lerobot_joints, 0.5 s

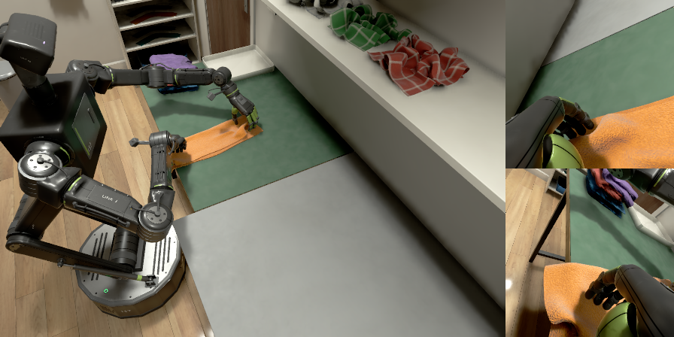R joints 67 22 -85 118 61 -58 12, 317 86 836, 0 3 -100, 12 99 3, 51, tips 15 14 124, 21 79 125, 4 80 125, -13 80 121, -28 81 109. L joints 53 40 -43 75 70 -64 -19, 606 247 833, 2 -3 -100, -79 62 -3, 56, tips 15 -11 124, 21 -82 125, 4 -82 125, -13 -83 122, -27 -85 109. Torso joints 365. Base. Camera 541 -831 1803, 6 65 -76, 100 -10 0
{"right_j1.pos": 66.9, "right_j2.pos": 21.9, "right_j3.pos": -85.5, "right_j4.pos": 117.6, "right_j5.pos": 61.4, "right_j6.pos": -57.7, "right_j7.pos": 12.3, "right_grip.pos": 53, "right_thumb_x.pos": 15.4, "right_thumb_y.pos": 13.9, "right_thumb_z.pos": 124.2, "right_index_x.pos": 20.9, "right_index_y.pos": 79.5, "right_index_z.pos": 125.2, "right_middle_x.pos": 3.6, "right_middle_y.pos": 79.7, "right_middle_z.pos": 125.1, "right_ring_x.pos": -12.6, "right_ring_y.pos": 79.7, "right_ring_z.pos": 121.4, "right_little_x.pos": -27.8, "right_little_y.pos": 81.5, "right_little_z.pos": 108.9, "left_j1.pos": 53.0, "left_j2.pos": 39.9, "left_j3.pos": -43.3, "left_j4.pos": 75.0, "left_j5.pos": 70.1, "left_j6.pos": -64.0, "left_j7.pos": -19.4, "left_grip.pos": 58, "left_thumb_x.pos": 15.2, "left_thumb_y.pos": -11.1, "left_thumb_z.pos": 124.4, "left_index_x.pos": 20.6, "left_index_y.pos": -82.2, "left_index_z.pos": 125.4, "left_middle_x.pos": 3.7, "left_middle_y.pos": -82.1, "left_middle_z.pos": 125.2, "left_ring_x.pos": -12.5, "left_ring_y.pos": -82.8, "left_ring_z.pos": 121.8, "left_little_x.pos": -27.4, "left_little_y.pos": -84.5, "left_little_z.pos": 109.1, "t1.pos": 364.5, "forward.pos": 0.0, "left.pos": 0.0, "turn_left.pos": 0.0}

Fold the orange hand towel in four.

{"right_j1.pos": 67.0, "right_j2.pos": 22.4, "right_j3.pos": -85.4, "right_j4.pos": 118.0, "right_j5.pos": 61.6, "right_j6.pos": -57.8, "right_j7.pos": 12.1, "right_grip.pos": 53, "right_thumb_x.pos": 15.4, "right_thumb_y.pos": 14.0, "right_thumb_z.pos": 124.2, "right_index_x.pos": 21.0, "right_index_y.pos": 79.5, "right_index_z.pos": 125.2, "right_middle_x.pos": 3.6, "right_middle_y.pos": 79.8, "right_middle_z.pos": 125.1, "right_ring_x.pos": -12.4, "right_ring_y.pos": 79.0, "right_ring_z.pos": 122.0, "right_little_x.pos": -27.7, "right_little_y.pos": 81.5, "right_little_z.pos": 108.9, "left_j1.pos": 53.4, "left_j2.pos": 39.4, "left_j3.pos": -43.5, "left_j4.pos": 74.4, "left_j5.pos": 70.0, "left_j6.pos": -64.1, "left_j7.pos": -19.4, "left_grip.pos": 58, "left_thumb_x.pos": 15.1, "left_thumb_y.pos": -10.5, "left_thumb_z.pos": 124.8, "left_index_x.pos": 20.5, "left_index_y.pos": -82.2, "left_index_z.pos": 125.4, "left_middle_x.pos": 3.7, "left_middle_y.pos": -82.2, "left_middle_z.pos": 125.2, "left_ring_x.pos": -12.2, "left_ring_y.pos": -82.9, "left_ring_z.pos": 122.0, "left_little_x.pos": -27.5, "left_little_y.pos": -84.4, "left_little_z.pos": 109.5, "t1.pos": 364.5, "forward.pos": 0.0, "left.pos": 0.0, "turn_left.pos": 0.0}
